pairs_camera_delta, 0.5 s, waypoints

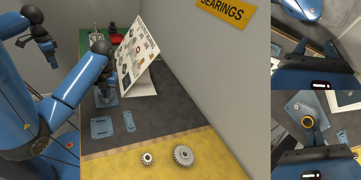R -134 21 633, -9 69 71, 99 14 0, 9. L -422 -139 700, -9 70 71, -64 -58 49, 60. Base. Camera 537, 9 -70 -71

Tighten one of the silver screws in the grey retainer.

R: position x=+1 y=+0 z=-1 rotation rx=-0.8 ry=+4.1 rz=+3.6 grip=+15 | L: position x=+0 y=+0 z=+0
